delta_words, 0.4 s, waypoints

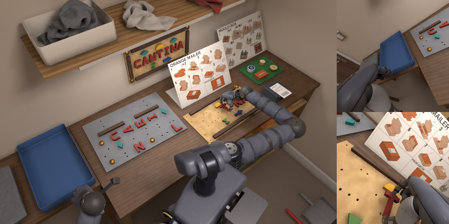R 316 1190 1040, 1 100 0, -58 1 81, 34, tips 15 12 124, 16 78 125, 7 45 63, -11 42 56, -22 42 51. L -325 994 384, 0 100 0, 74 0 -67, 96, tips 15 12 123, 21 -106 124, 4 -106 125, -13 -107 122, -28 -104 102. Base. Camera 1246, -2 76 65, 100 3 0

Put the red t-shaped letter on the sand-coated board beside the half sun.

R left 1 down 15 near 2 tipnear 1 cw 1 close 15t501517498i502484498m500500500r500500500l501499501 L right 0 B500500500
